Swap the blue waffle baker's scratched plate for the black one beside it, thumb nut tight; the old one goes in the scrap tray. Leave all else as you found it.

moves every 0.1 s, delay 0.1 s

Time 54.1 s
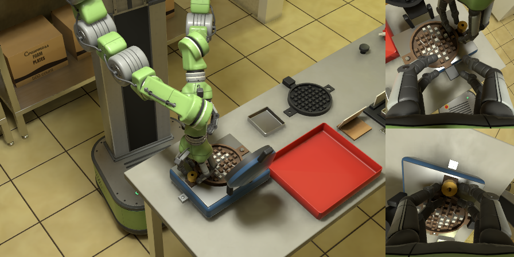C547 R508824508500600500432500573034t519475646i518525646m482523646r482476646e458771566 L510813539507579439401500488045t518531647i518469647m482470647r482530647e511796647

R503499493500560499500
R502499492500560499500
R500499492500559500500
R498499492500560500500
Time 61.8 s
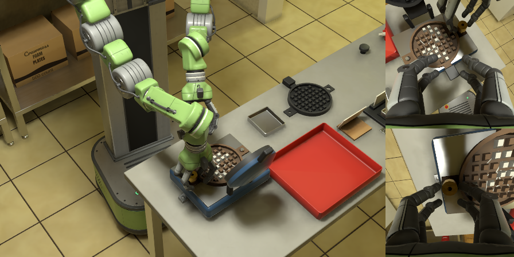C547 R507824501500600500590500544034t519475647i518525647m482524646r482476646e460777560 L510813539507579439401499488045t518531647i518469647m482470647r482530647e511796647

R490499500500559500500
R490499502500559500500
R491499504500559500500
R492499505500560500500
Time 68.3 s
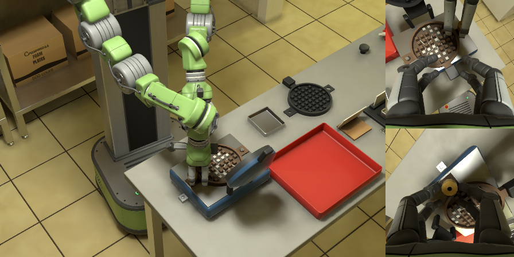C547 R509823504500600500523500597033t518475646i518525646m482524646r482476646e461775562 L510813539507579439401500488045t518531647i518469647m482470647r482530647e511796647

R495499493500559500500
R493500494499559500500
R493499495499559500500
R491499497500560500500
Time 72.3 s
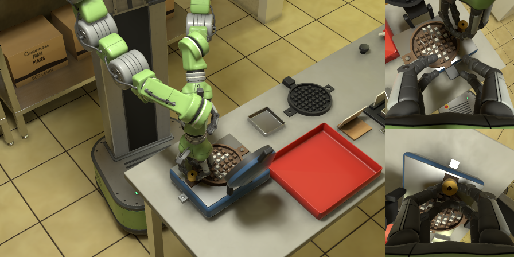C547 R506823509501600500405500533021t518482645i518519645m482505640r482496640e457774568 L511813539507579439401499488045t518531647i518469647m482470647r482530647e511796647

R489499501499441500500
R489499499500441501500
R490499497500441501500
R491499495500443500500
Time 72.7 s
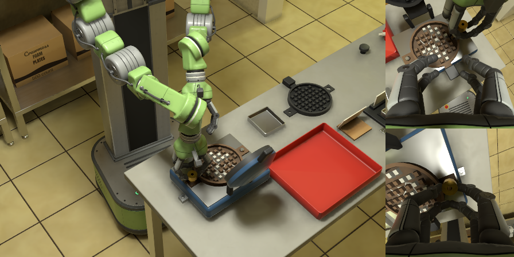C547 R502823509500600500413500451021t518482645i518519645m482505640r482496640e455771569 L511812540507579439401499488045t518531647i518469647m482470647r482530647e511796647

R493499495500452500500
R495499496499464500500
R497499497499480500500
R498499499500492500500
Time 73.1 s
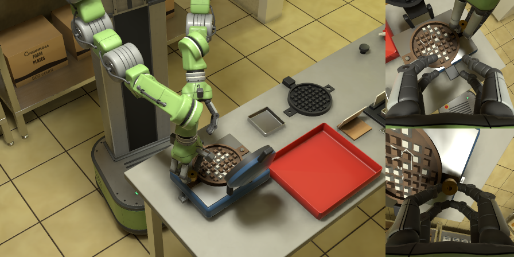C547 R501823507500600500449500414021t518482645i518519645m482505640r482496640e454769568 L510813540507579439401499488045t518531647i518469647m482470647r482530647e511796647

hold
hold
R499499500500503500500t500527487i500462479m500475485r500525485
R500499501500507500500t500510497i500485495m500491496r500509496
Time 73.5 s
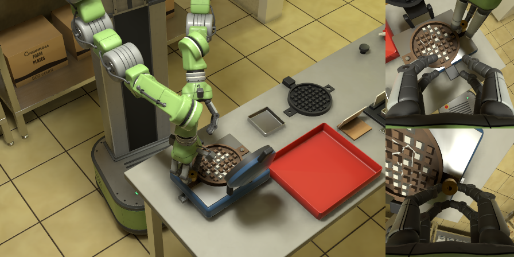C547 R501823507500600500450500413021t519482646i518519646m482505640r482496641e454769568 L511813540507579439401499488045t518531647i518469647m482470647r482530647e511796647

R501499502500518500500t500499500i500500501m500501500r500499500
R503499504500531500500i500501500
R505500505500545500500t500499499i500502499m500501499r500499499
R507500505500555500500t500499499i500502499m500501499r500499499
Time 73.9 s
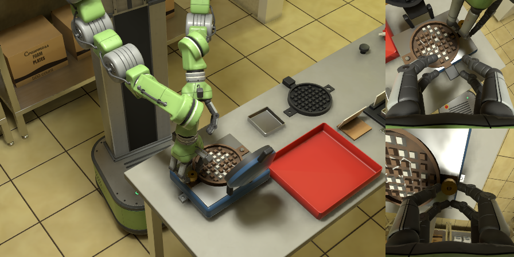C547 R502823508500600500420500440026t518479646i518521646m482507641r482493641e454771568 L510813539507579439401500488045t518531647i518469647m482470647r482530647e511796647

R508499504499559500500t500498500i500504500m500502500r500497500e504501500 Le500501499
R509499503500559500500m500502500r500498500
R508499501500559500500t500499500i500502500m500503501r500497501
R508499499500560500500m500510503r500490503
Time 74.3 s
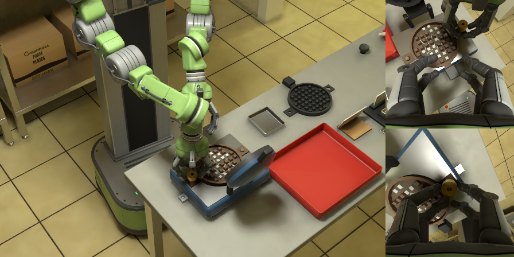C547 R505823509500600500400500508031t518477646i518524646m482509641r482491641e456771568 L510813540507579439401500488045t518531647i518469647m482470647r482530647e511796647

R508499497500560500500m500512504r500488504
R507499496500559500500i500500501m500510504r500489504
R505499494500559500500t500499501m500507503r500493503
R504499493499559500500m500504502r500496502
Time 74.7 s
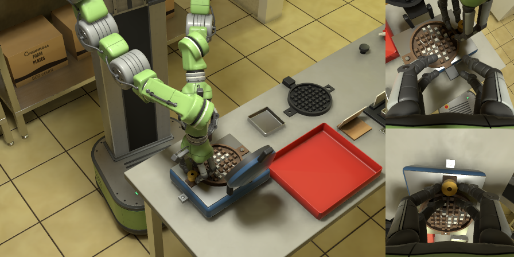C547 R508823507500600500448500585032t518476646i518524646m482521645r482479646e459774565 L510813539507579439401500488045t518531647i518469647m482470647r482530647e511796647

R502499492499560500500m500503501r500497501
R500499492500560499500
R498499492500559499500
R496499492500559500500m500501500
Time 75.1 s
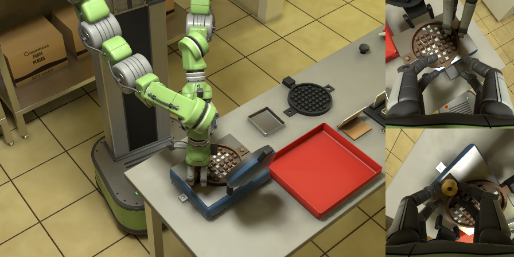C547 R509823504500600500530500596033t518475647i518524647m482524646r482476647e461775562 L510813539507579439401499488045t518531647i518469647m482470647r482530647e511796647

R494499493500559500500
R493499494500560500500
R492499497500559500500
R491499498500559500500
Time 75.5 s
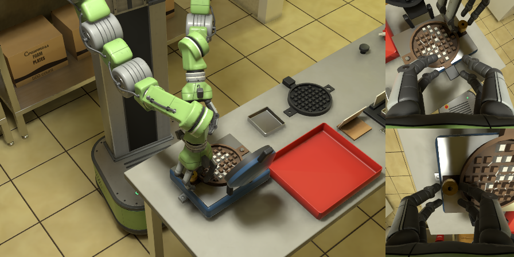C547 R506823501500600500591500542033t518475647i518524647m482524646r482476647e460777560 L510813539507579439401499488045t518531647i518469647m482470647r482530647e511796647

R491499499500559500500
R491499501500559500500
R491499503500559500500
R491500505500560500500
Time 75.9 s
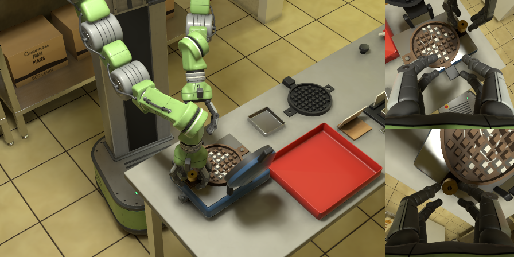C547 R503823501500600500592500460033t518475647i518524647m482524646r482476647e458780561 L510813539507579439401499488045t518531647i518469647m482470647r482530647e511796647

R492499507500560500500
R494499508500558500500
R496499507500549500500
R498499506500537500500
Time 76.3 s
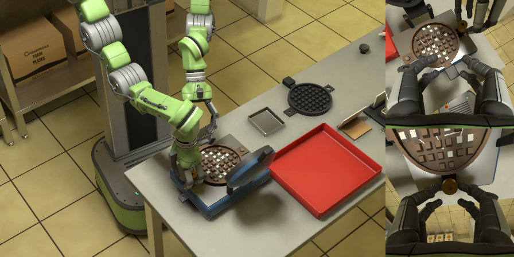C547 R500823503500600500536500407033t518475647i518524647m482524646r482476647e457784563 L510812540507579439401499488045t518531647i518469647m482470647r482530647e511796647

R499500504500521500500
hold
hold
R499499501
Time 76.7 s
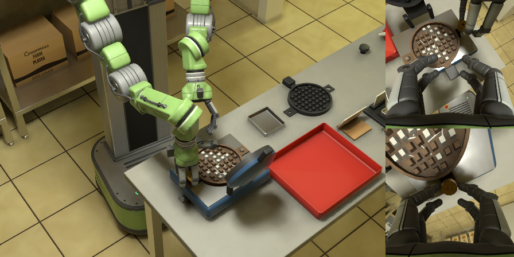C547 R500823504500600500518500402033t518475647i518524647m482524646r482476647e456784563 L510813539507579439401499488045t518531647i518469647m482470647r482530647e511796647

Rt500503500i500497500m500498500r500503500
R499499501500498500500t500509500i500491500m500492500r500509500
R500499500500494500500t500512500i500488500m500488500r500511500
R501499498500483500500t500504498i500494498m500495498r500505498
R501499496500470500500t500516492i500476488m500480490r500521490
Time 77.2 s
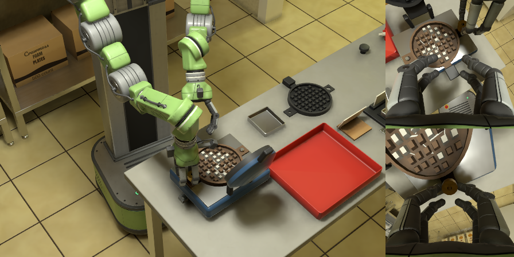C547 R500823504500600500529500404024t518480648i518521648m482515646r482485646e457784563 L510812540507579439401500488045t518531647i518469647m482470647r482530647e511796647

R503500495500456500500t500529483i500459474m500466478r500534477
R505499494500447500500t500534480i500453468m500463474r500538473
R506498495500442500500m500471480r500529479
R507498497499441500500t500535480i500452468m500470480r500531479
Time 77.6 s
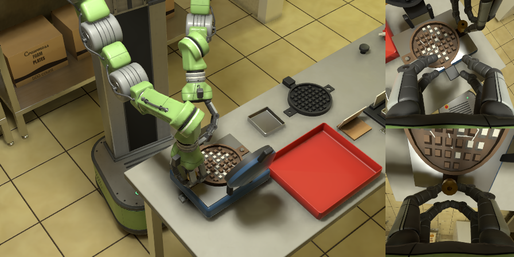C547 R502823501500600501584500445021t518482646i518519646m482505640r482496640e458781561 L510813539507579439401500488045t518531647i518469647m482470647r482530647e511796647

R508498499499441500500
R509497500500441500500
R509496502500441500500
R508496504500441500500
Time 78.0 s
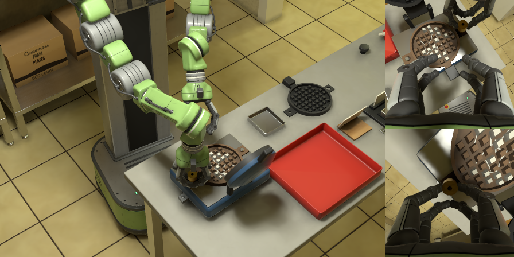C547 R506823500500600500597500525021t518482646i518519646m482505641r482496641e460778560 L510813539507579439401499488045t518531647i518469647m482470647r482530647e511796647

R507495506500442500500
R506494508500442500500i500452467m500469478r500531477
R504493509500442500500
R503492510500441500500
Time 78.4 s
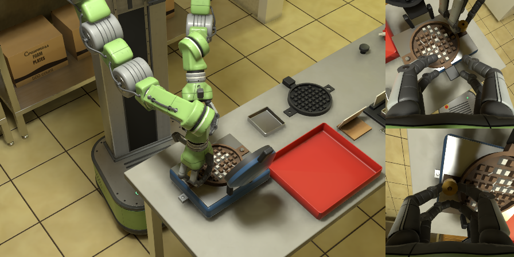C547 R509823503500600500547500588021t518482646i518519646m482505641r482496641e461776562 L511813539507579439401499488045t518531647i518469647m482470647r482530647e511796647

R501491510500441500500
R499491510500441500500
R497491510500442500500
R495490509499442501500
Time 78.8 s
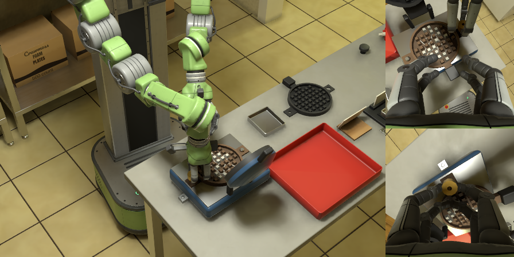C547 R509823507501600501466499594021t518481646i518518646m482505641r482496641e459775565 L511813539507579439401499488045t518531647i518469647m482470647r482530647e511796647

R494491508499442501500
R492499508500441501500
R492500505500441501500
R491500503500442501500
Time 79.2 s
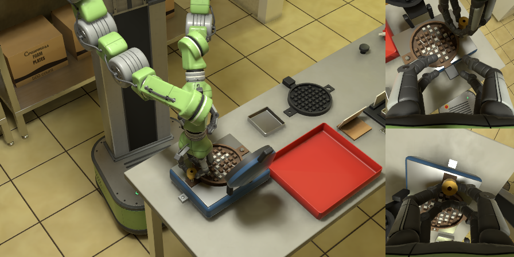C547 R506820509500600500408500539021t518482646i518519646m482505641r482496641e457772567 L510812540507579439401500488045t518531647i518469647m482470647r482530647e511796647

R491500501500442500500
R491499501501442500500
R491498499500441500500
R491499497500443500500
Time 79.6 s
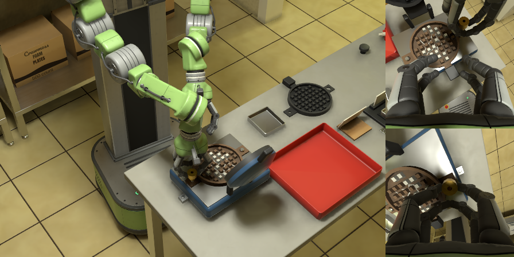C547 R503820509500600500409500458021t518482646i518519646m482505641r482496641e455769569 L510813539507579439401499488045t518531647i518469647m482470647r482530647e511796647

R493499496500452500500
R496499497500464500500
R498498498500479500500
hold
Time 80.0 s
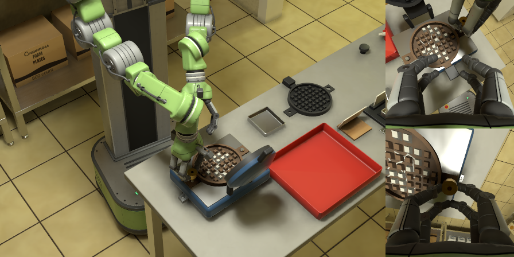C547 R501821508500600500443500418021t518482646i518519646m482505641r482496641e454767568 L510813539507579439401499488045t518531647i518469647m482470647r482530647e511796647

hold
hold
R499490501499500499500t501533482i500455471m500472481r500528480 L499501500505495502500
R498480499497501498500t501528486i499460477m500477486r500523485 L498505500512489505500
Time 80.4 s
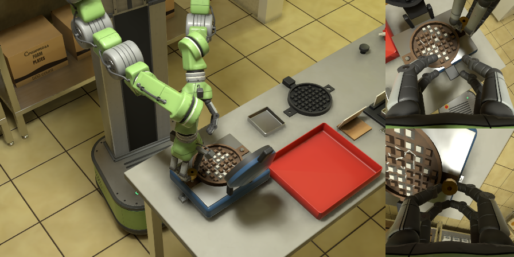C547 R501819508500600500444500417021t518482646i518519646m482505641r482496641e454766568 L511813540507580441401499486045t518531647i518469647m482470647r482530647e511796646

R495471493491504491500t500525488i499464480m500481489r500519488 L497508499521482508500
R491469487484507483500t500523490i499466483m500483492r500517491 L497512498528477511500
R487471482480508478500t500522491i499468485m500485493r500515492 L496514498531474513500
R487475481479508476500t500521491i500470486m500487493r500513493 L496515498530474512500
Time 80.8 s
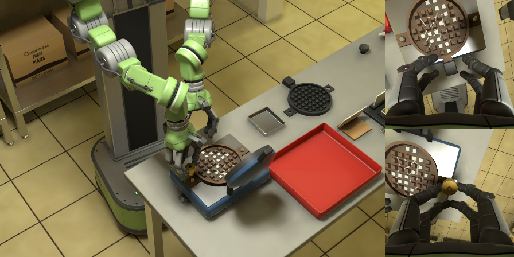C547 R498808502519596480437496422022t519481646i518519646m482506642r482495642e445771575 L510818539507597475410495456045t518531647i518469647m482470647r482530647e510788626

R490482486483507480500t500520492i500471487m500487494 L498517499523480509500
R494488492489505486500i500472487m500488494r500512494 L500518500515488506500
R498493496494502493500t500519492m500489494r500511494 L501517502507495503500
Ri500473488 L501513502
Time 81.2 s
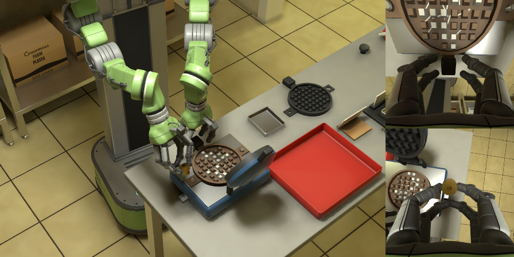C547 R496802497537585462431497427022t519481646i518519646m482506642r482495642e438779582 L509826539501600500421501438045t518531647i518469647m482470647r482530647e511783614

L500507501
Rt500519493i500474489m500490495r500511495 L500502501
Rt500518493r500510495
hold
hold
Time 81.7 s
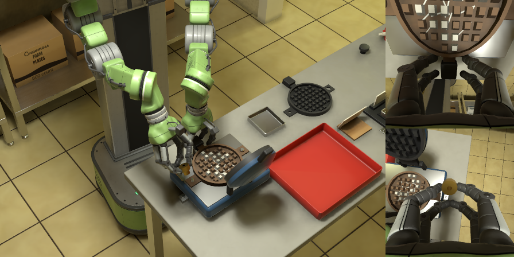C547 R496802496537585462431497427022t519481646i518519646m482506642r482495642e438779583 L509827539501600500421500439045t518531647i518469647m482470647r482530647e511784614

hold
hold
R501499502
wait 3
L500499502500500501500t500495500i500506500m500506500r500494500
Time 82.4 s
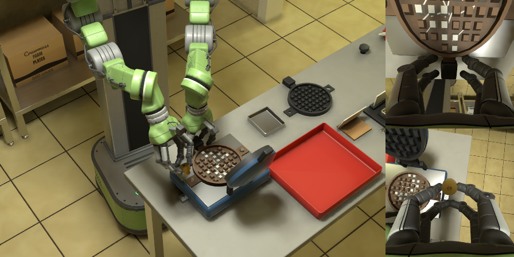C547 R496802497537585462431497427022t519481646i518519646m482506642r482495642e438779583 L509827539501600500421500439045t518531647i518469647m482470647r482530647e511784615

L500499503t500489500i500511500m500511500r500489500
R500499501 Lt500488500i500512500m500512500r500488500
Lt500488500i500512500m500512500r500488500
Lt500498499i500504498m500505498r500495498
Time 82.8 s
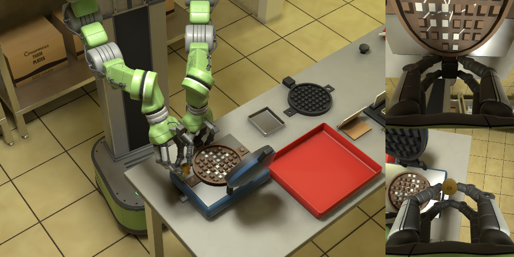C547 R496802497537585462431497427022t519481646i518519646m482506642r482495642e438779583 L509827540500600500421500439026t518521647i518479647m482477647r482522647e511784615

L500500501t500486493i500522490m500525489r500476489
Lt500475486i500537478m500541476r500460476
Lt500478489i500532483m500537480r500463480
Lm500537480r500463480
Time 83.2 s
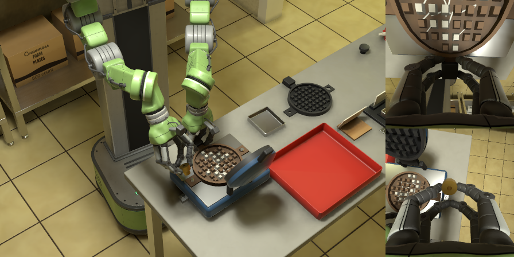C547 R496802497537585462431497427022t519481646i518519646m482506642r482495642e438779583 L509828540500600500421500439018t519517645i518483645m482479646r482521646e511784615

L500497501498500498500
L499495501496499497500
L499493500496499497500
L499490500t500478488i500532482m500539478r500461478
L500487501t500475486i500537478m500543474r500458475
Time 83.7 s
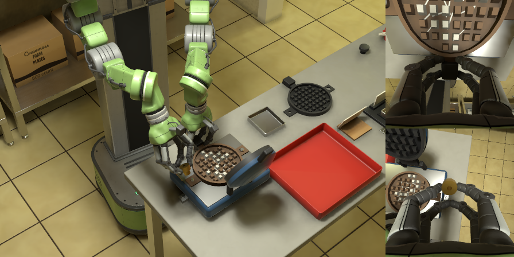C547 R496802497537585462431497427022t519481646i518519646m482506642r482495642e438779583 L509827540503600497421500438018t519517645i518483645m482479646r482520646e510785616

L500485501t499472484i500540474m500546470r500454471
L500484502t499471483i500542472m500547468r500453469
L501483501i500541473m500547469
L505480503
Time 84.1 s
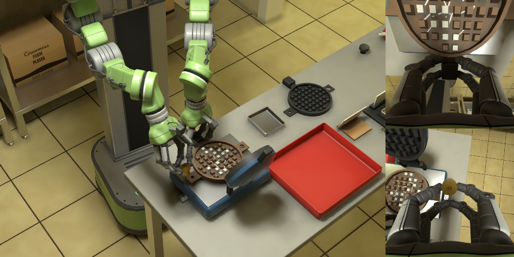C547 R496802497537585462431497427022t519481646i518519646m482506642r482495642e438779583 L509821540502600497422500438017t518517645i518483645m482480646r482520645e510782615

L512481504
L526488508
L540496512499501499500
L552500516
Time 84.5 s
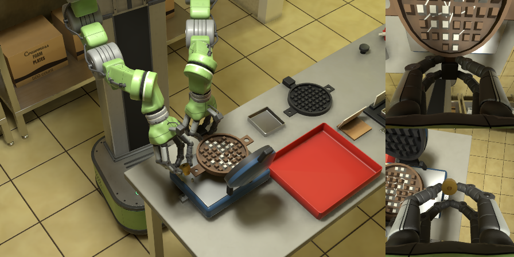C547 R496802497537585462431497427022t519481646i518519646m482506642r482495642e438779583 L516816542502600497421500438017t518517645i518483645m482480646r482520645e514779617

L558501516
L561501513
L562500509
L563501503
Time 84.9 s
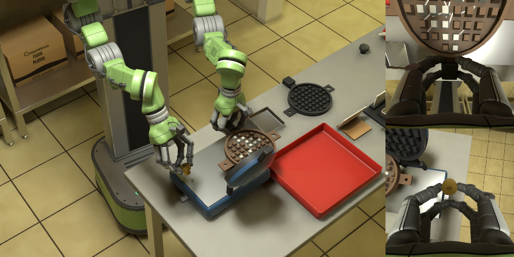C547 R496802497537585462431497427022t519481646i518519646m482506642r482495642e438779583 L540817547502600497421499439017t518517645i518483645m482480646r482520645e521779620

L563500498
L563500493
L564499490i500539474r500456472
L563499488498498498500t503470483m500550468r500457473
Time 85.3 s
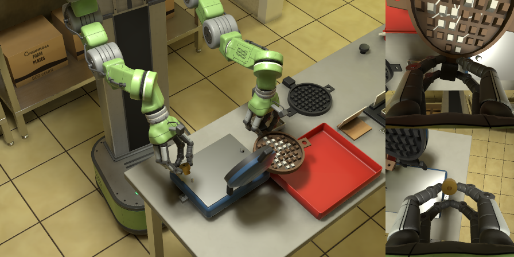C547 R496802497537585462431497427022t519481646i518519646m482506642r482495642e438779583 L566818546502600497420500440017t517517645i518484645m482478646r482518644e533775613

L557499489i500540473m500549470
L548498491
L538497494t501471484m500550468
L527497495
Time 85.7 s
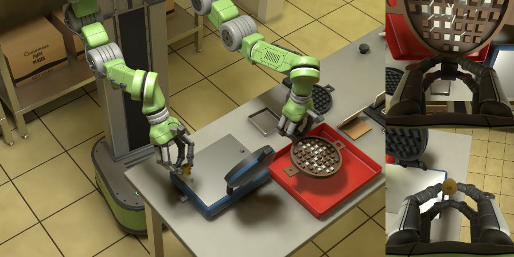C547 R497802496537585462431497427022t519481646i518519646m482506642r482495642e438779583 L588820542501600498421499439017t518517645i518484645m482478646r482519645e545770606

L518497496
L507497498
L501497499
hold
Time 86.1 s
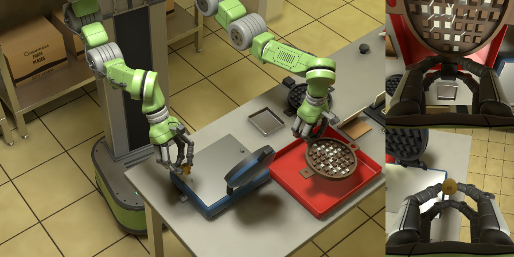C547 R496802497537585462431497427022t519481646i518519646m482506642r482495642e438779583 L595820540502600497421500439017t518517645i518484645m482478645r482519645e548768604

L498497500498500498500
hold
L499497501
L499497501498500499500
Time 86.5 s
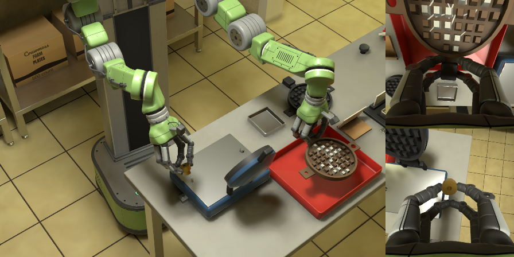C547 R496802497537585462431497427022t519481646i518519646m482506642r482495642e438779583 L595819540503600496421500439017t518517645i518484645m482478645r482519645e548768604

hold
Re502505497 L499501501e500507499
L499506500499498497500
L499515500499497496500
